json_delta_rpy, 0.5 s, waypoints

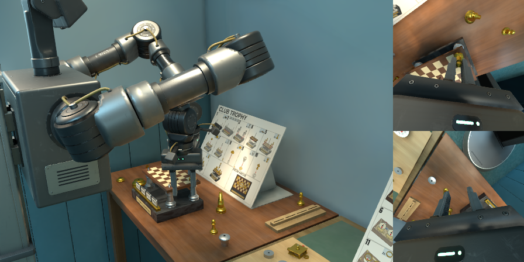R 349 -119 173, 0 0 -100, -84 54 0, 40. L 471 62 144, 0 0 -100, -62 -79 0, 13. Base. Camera -112 -1057 674, 46 84 -30, 87 -49 -4

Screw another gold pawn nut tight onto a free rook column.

{"right": {"position": {"x": 0.6, "y": -0.4, "z": -0.4}, "rotation": {"roll": 0.0, "pitch": 0.1, "yaw": 0.0}}, "left": {"position": {"x": 3.1, "y": -1.8, "z": -1.3}, "rotation": {"roll": 0.0, "pitch": -0.2, "yaw": -62.8}, "grip": 0.00}}
